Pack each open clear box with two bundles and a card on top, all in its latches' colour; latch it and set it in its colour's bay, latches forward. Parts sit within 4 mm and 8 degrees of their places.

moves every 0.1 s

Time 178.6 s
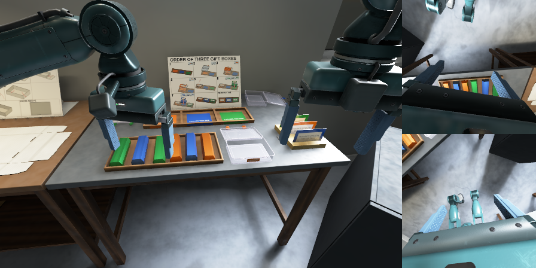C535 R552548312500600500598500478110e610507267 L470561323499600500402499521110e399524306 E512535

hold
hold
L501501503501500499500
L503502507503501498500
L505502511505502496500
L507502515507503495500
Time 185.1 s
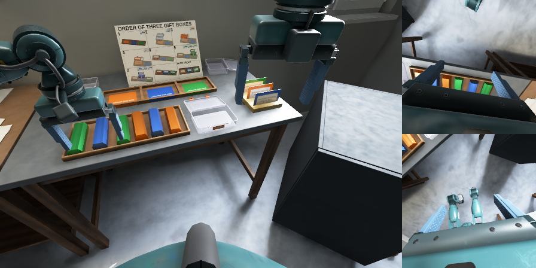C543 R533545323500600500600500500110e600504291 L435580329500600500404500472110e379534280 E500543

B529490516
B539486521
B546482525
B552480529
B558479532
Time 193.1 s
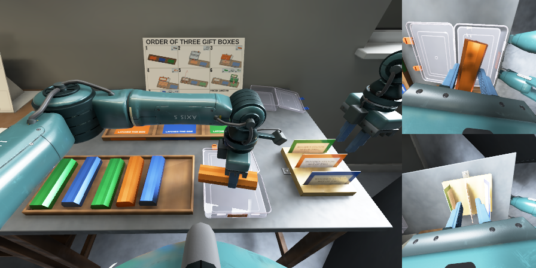C543 R599590336500600500505500400030e628529268 L522605320499600501485500401044e446546314 E500543

R510506502501507500500 L516500499500484499500
L513500499500487499500
R500500500 L507500500500493500500
hold
hold
L499500500500500500500
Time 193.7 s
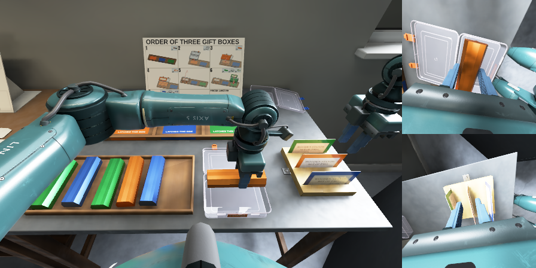C543 R601591336500600500501500400030e629530267 L526605320500600501501501400044e452546313 E500543

R500502500 L500501500
R502513500499500500500 L500509499499499500500
R504525501 L499518498
R503530501 L499523499
R501526500 L499522500
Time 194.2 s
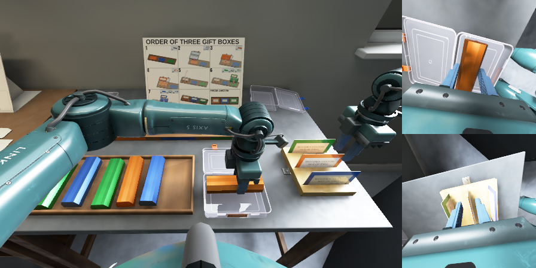C543 R602599336500600499501499400030e628532268 L526611319500600500502500400044e451550313 E500543

R500514499e499500502 L500518500
R500505500 L500513500
L500507500
hold
hold
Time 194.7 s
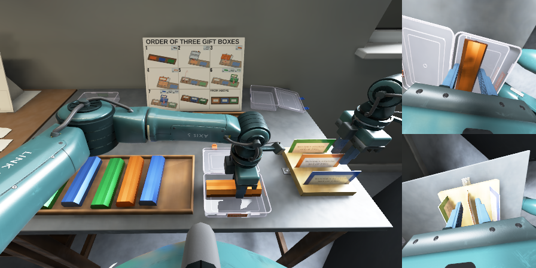C543 R602603336500600500501500400030e628532269 L526617319500600500501500400044e452552312 E500543

R500500500500500500496 L500501500500500500510
L500501500500500500504
R500500500500500500496
R500500500500500500496
R500500500500500500496
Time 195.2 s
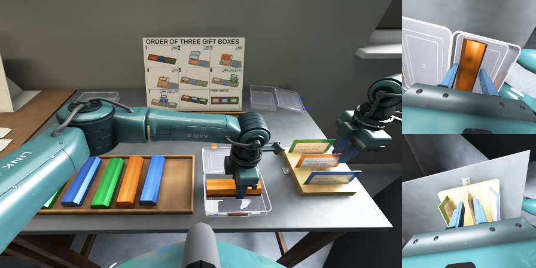C543 R602603336500600500501500400019e628532269 L526617319500600500501500400048e452552312 E500543

R500500500500500500496
R500500500500500500496
R500500500500500500496
R500500500500500500496
R500500500500500500496
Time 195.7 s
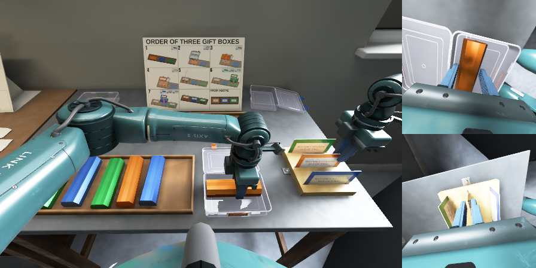C543 R602603336500600500501500400009e628532269 L526617319500600500501500400048e452553312 E500543

R500500500500500500497
R500500500500500500497
hold
R500500500500500500497
hold
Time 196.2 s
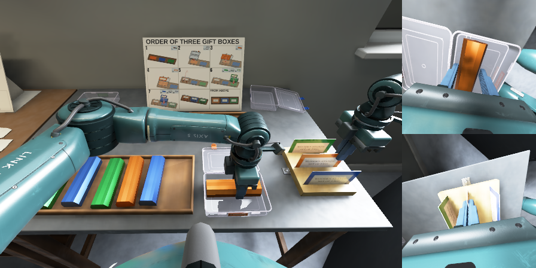C543 R602603336500600500501500400001e628532269 L526617319500600500501500400048e452553312 E500543

hold
R500491500 L497496500504500500500
R500482500 L494492499509500500500
R500476500 L492490499511500500500
R500473500 L493490500510500500500
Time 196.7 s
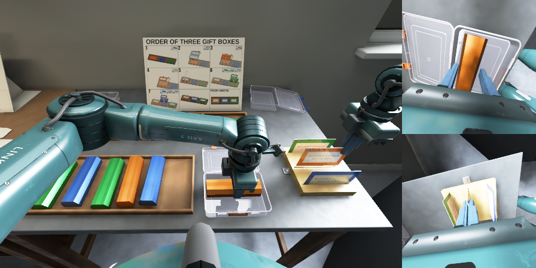C543 R602595336500600500501500400001e628531268 L523614319500599512501512401048e449550313 E500543

R500467500 L495493503507500500500
R500461500 L497497505503500500500
R500464500 L499500506501500500500
R500472501 L500500506
R500485500 L500500504
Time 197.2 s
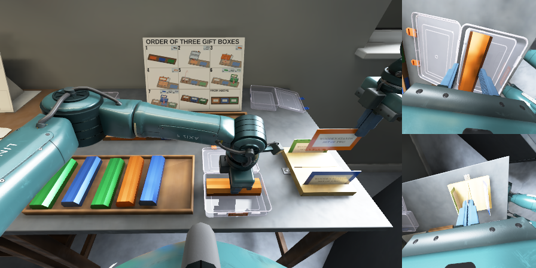C543 R602578336500600500501500400001e628527267 L522613322500599517501517401048e448548313 E500543

hold
hold
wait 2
L500489499500505501500
L499479498499511501508
L494476498499515501500
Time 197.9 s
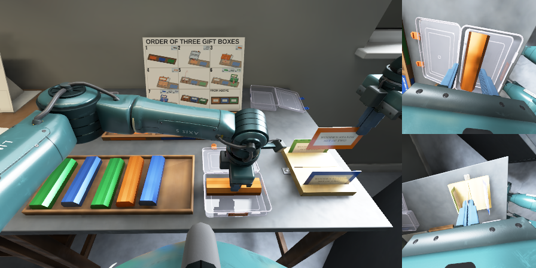C543 R602578336500600500501500400001e628527267 L522608321500599516494516402048e447545314 E500543

L487479498499517501500
L478488497499518502500
L470496496498518502500
L466500496498518502500
L465501496499518501500
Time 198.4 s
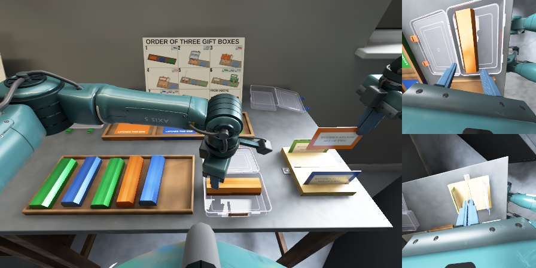C543 R602578336500600500501500400001e628527267 L510602319503599513462513408056e433541313 E500543

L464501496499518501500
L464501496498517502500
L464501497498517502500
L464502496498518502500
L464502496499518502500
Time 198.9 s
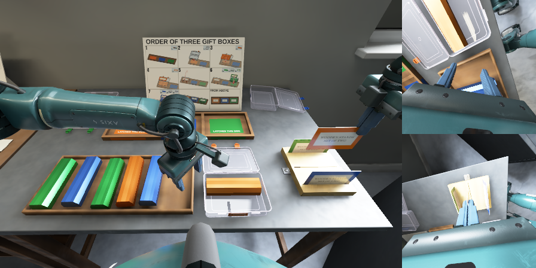C543 R602578336500600500501500400001e628527267 L490603317504600509434509426056e413541308 E500543

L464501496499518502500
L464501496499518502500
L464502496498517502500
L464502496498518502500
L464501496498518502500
